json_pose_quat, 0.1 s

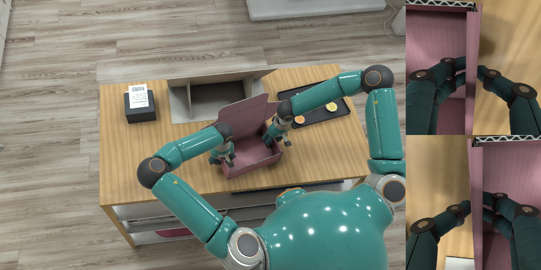R 439 -113 862, 0 4 -100, -1 100 4, 4, tips 0 -9 144, 12 12 146, -12 12 146. L 440 111 862, -1 -4 -100, 1 100 -4, 4, tips 0 10 145, 12 -11 146, -12 -11 147. Base. Camera -84 418 2203, 43 -19 -88, -38 -93 1
{"right": {"position": [0.439, -0.113, 0.862], "rotation": [0.002, 0.004, -1.000, -0.020], "gripper": 0.004, "thumb": [0.000, -0.009, 0.144], "index": [0.012, 0.012, 0.146], "middle": [-0.012, 0.012, 0.146]}, "left": {"position": [0.440, 0.111, 0.862], "rotation": [0.006, -0.003, -1.000, 0.022], "gripper": 0.004, "thumb": [0.000, 0.010, 0.145], "index": [0.012, -0.011, 0.146], "middle": [-0.012, -0.011, 0.147]}, "base": [0.000, 0.000, 0.000]}

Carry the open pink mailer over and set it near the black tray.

{"right": {"position": [0.439, -0.114, 0.860], "rotation": [0.001, 0.002, -1.000, -0.020], "gripper": 0.000, "thumb": [0.000, 0.009, 0.134], "index": [0.012, -0.004, 0.139], "middle": [-0.012, -0.003, 0.139]}, "left": {"position": [0.440, 0.111, 0.859], "rotation": [0.005, -0.004, -1.000, 0.021], "gripper": 0.000, "thumb": [0.000, -0.009, 0.134], "index": [0.012, 0.004, 0.139], "middle": [-0.012, 0.006, 0.139]}}
